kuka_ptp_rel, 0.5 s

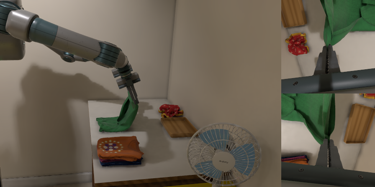R joints 73 23 -97 86 51 -71 -8, 717 -107 991, 37 -6 -93, 91 -15 38, 4. L joints 49 20 -53 80 35 -81 -56, 755 128 991, 37 -6 -93, -91 15 -38, 3. Torso joints 937. Base. Camera 171 -1498 1539, 36 88 -32, 93 -36 5

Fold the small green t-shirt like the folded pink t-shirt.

R: PTP_REL {A1 3.42, A2 1.96, A3 0.34, A4 6.37, A5 1.83, A6 -3.77, A7 2.39}
R: GRIP(6.0)
L: PTP_REL {A1 1.24, A2 1.97, A3 1.19, A4 6.66, A5 1.64, A6 -5.47, A7 2.03}
L: GRIP(0.0)
